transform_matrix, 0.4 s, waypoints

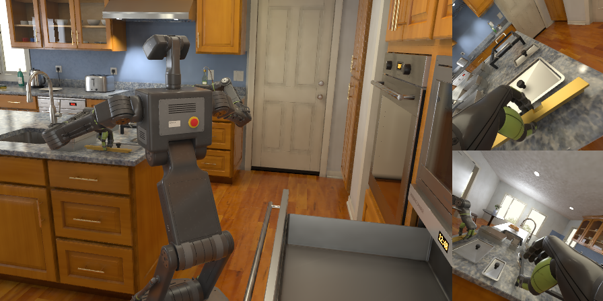R 560 -337 1171, 24 55 -80, 57 58 58, 34, tips 15 22 124, 21 71 126, 4 72 125, -12 72 121, -27 74 109. L 520 170 951, 0 0 -100, -73 69 0, 20, tips 15 -27 125, 23 -62 125, 6 -62 125, -10 -40 59, -21 -39 54. Base. Camera -1457 618 1487, 83 -49 -27, -51 -86 2
right matrix: -0.785 0.570 0.244 0.560 0.595 0.583 0.553 -0.337 0.173 0.579 -0.797 1.171; gripper: 0.034; thumb: 0.015 0.022 0.124; index: 0.021 0.071 0.126; middle: 0.004 0.072 0.125; ring: -0.012 0.072 0.121; little: -0.027 0.074 0.109
left matrix: -0.686 -0.727 0.001 0.520 -0.727 0.686 0.001 0.170 -0.002 0.000 -1.000 0.951; gripper: 0.020; thumb: 0.015 -0.027 0.125; index: 0.023 -0.062 0.125; middle: 0.006 -0.062 0.125; ring: -0.010 -0.040 0.059; little: -0.021 -0.039 0.054
base: 0.000 0.000 0.000

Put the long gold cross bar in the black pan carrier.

right middle: 0.005 0.072 0.125
left matrix: -0.855 -0.517 0.030 0.518 -0.518 0.854 -0.038 0.122 -0.006 -0.048 -0.999 0.995; gripper: 0.005; thumb: 0.016 -0.038 0.122; index: 0.023 -0.057 0.124; middle: 0.006 -0.057 0.123; ring: -0.011 -0.041 0.057; little: -0.021 -0.040 0.052
